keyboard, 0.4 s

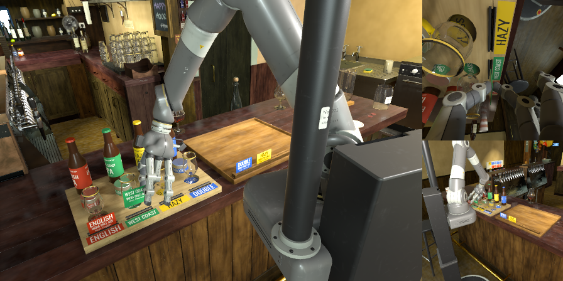R -221 505 693, -31 89 -32, 56 -10 -82, 0, tips 0 -13 175, 30 95 177, 0 7 177, -30 94 176. Base. Camera 622, -2 46 89, 100 4 0

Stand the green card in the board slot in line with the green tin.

> a2 f21 s1
